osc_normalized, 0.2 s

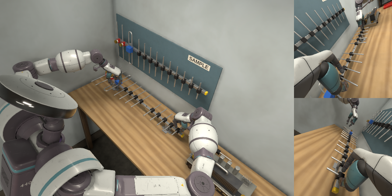R 801 -119 112, 2 4 -100, 5 100 4, 10, tips 21 38 152, 23 81 154, 9 56 79. L 700 441 197, 1 1 -100, -77 64 0, 19, tips 21 -31 153, 23 -85 155, 9 -54 93. Base. Camera 10 -599 1211, 51 52 -68, 74 -68 4

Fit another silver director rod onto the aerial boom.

[0.060, -0.144, 0.125, -0.006, -0.017, 0.014, 0.64, 0.000, -0.045, 0.005, -0.006, 0.033, 0.005, 0.000, -0.013, 0.056, 0.000, 0.000, 0.000, 0.000, 0.000, 0.000, 0.69, 0.000, 0.000, 0.000, 0.000, 0.000, 0.000, 0.000, 0.000, 0.000, 0.000, 0.000, 0.000]
